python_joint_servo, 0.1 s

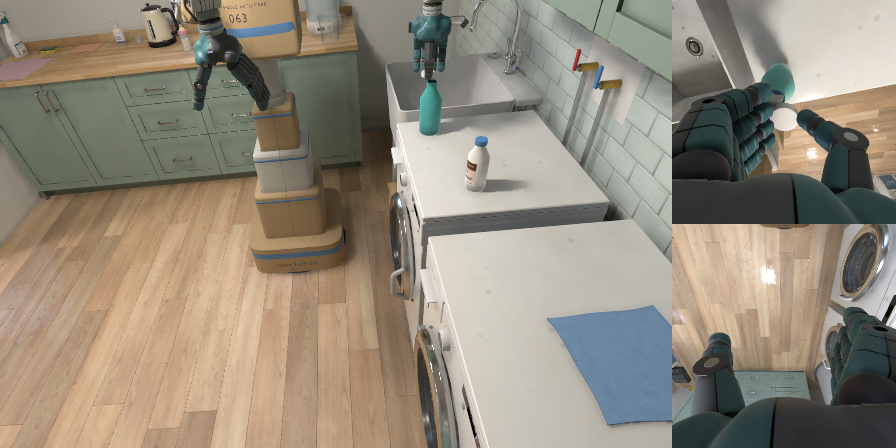R joints 89 -1 27 17 -109 -65, 680 9 1205, 0 0 -100, 0 100 0, 156, tips 0 -96 181, 43 93 184, 14 93 184, -14 93 184, -43 93 184. L joints -22 110 94 110 -68 165, 355 628 1104, -2 0 -100, 98 -21 -2, 34, tips 0 33 179, 43 -27 183, 14 -27 183, -14 -27 183, -43 -27 183. Torso joints 641. Camera 1801 326 1683, -75 -5 -66, 2 100 -10
right.servo_j([1.554, -0.019, 0.471, 0.294, -1.905, -1.135])
right.gripper.move(0.156)
right.move_thumb(0.000, -0.096, 0.181)
right.move_index(0.043, 0.093, 0.184)
right.move_middle(0.014, 0.093, 0.184)
right.move_ring(-0.014, 0.093, 0.184)
right.move_little(-0.043, 0.093, 0.184)
left.servo_j([-0.391, 1.917, 1.642, 1.912, -1.181, 2.883])
left.gripper.move(0.034)
left.move_thumb(0.000, 0.033, 0.179)
left.move_index(0.043, -0.027, 0.183)
left.move_middle(0.014, -0.027, 0.183)
left.move_ring(-0.014, -0.027, 0.183)
left.move_little(-0.043, -0.027, 0.183)
torso.move(0.641)

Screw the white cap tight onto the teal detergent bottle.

right.servo_j([1.550, -0.019, 0.473, 0.293, -1.904, -1.136])
left.servo_j([-0.390, 1.913, 1.647, 1.905, -1.181, 2.888])
left.gripper.move(0.019)
left.move_thumb(0.000, 0.007, 0.170)
left.move_index(0.043, -0.014, 0.180)
left.move_middle(0.014, -0.014, 0.180)
left.move_ring(-0.014, -0.014, 0.179)
left.move_little(-0.043, -0.014, 0.180)
torso.move(0.642)
